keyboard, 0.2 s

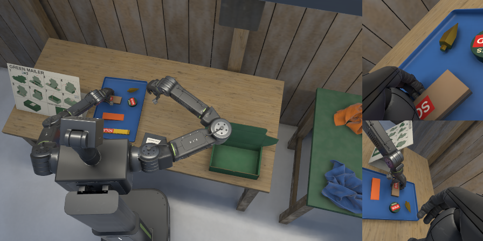R -166 1442 824, 0 100 0, -72 0 70, 31, tips 13 18 104, 18 61 105, 3 62 105, -10 62 102, -23 63 92. L -462 1776 992, 0 100 0, -24 0 -97, 40, tips 13 -12 104, 18 -65 105, 3 -65 105, -10 -64 102, -23 -60 92. Base. Camera 2594, -2 90 43, 100 2 0

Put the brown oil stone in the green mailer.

R> z24 thumb 0 -11 0 index 0 11 0 middle 0 11 0 ring 0 11 0 little 0 11 -1 L> d2 r11 s1 x15
